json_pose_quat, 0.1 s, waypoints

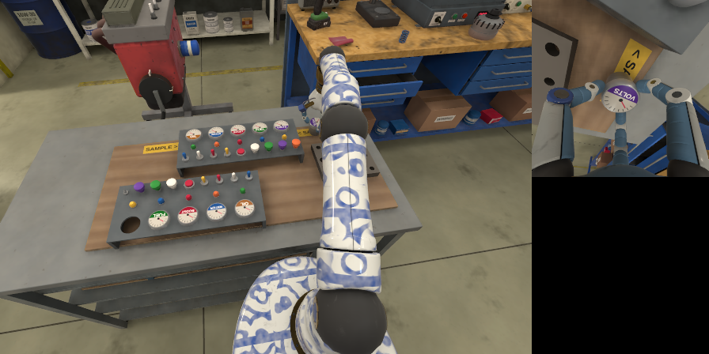R 706 -152 918, 7 -1 -100, 100 -5 7, 52, tips 0 -33 146, 29 17 146, -31 18 146. Base. Camera 14 140 1543, 60 -9 -80, -14 -99 0
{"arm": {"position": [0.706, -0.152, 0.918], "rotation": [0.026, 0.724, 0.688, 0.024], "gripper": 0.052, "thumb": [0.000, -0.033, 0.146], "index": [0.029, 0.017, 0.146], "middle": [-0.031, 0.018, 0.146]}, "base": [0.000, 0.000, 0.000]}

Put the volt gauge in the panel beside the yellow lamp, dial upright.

{"arm": {"position": [0.705, -0.151, 0.933], "rotation": [0.028, 0.730, 0.683, 0.023], "gripper": 0.036, "thumb": [0.000, -0.005, 0.134], "index": [-0.003, -0.002, 0.128], "middle": [0.003, -0.002, 0.128]}}
